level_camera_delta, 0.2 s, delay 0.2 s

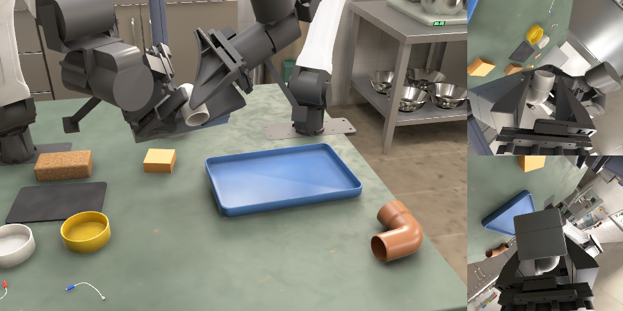R -111 333 659, 60 51 61, -36 -51 78, 50. L -48 302 613, -82 45 -34, -19 -79 -58, 51. Camera 478, 0 53 85, 100 0 0

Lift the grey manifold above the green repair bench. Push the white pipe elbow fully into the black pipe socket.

R501501499499500500490 L539456491492493501499
